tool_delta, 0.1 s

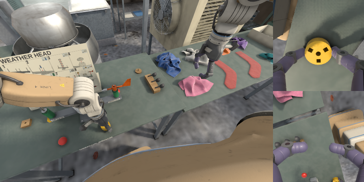R 275 348 357, 0 100 -1, 3 -1 -100, 34, tips 0 -26 130, 0 25 131. L -167 580 197, 0 100 0, -73 0 68, 42, tips 0 29 146, 0 -29 146. Base. Camera 598, 0 81 59, 100 0 0

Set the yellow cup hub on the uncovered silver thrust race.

R500500500500500500501t500500500i500501500 L500500494500500500484t500478492i500532488 B500500500
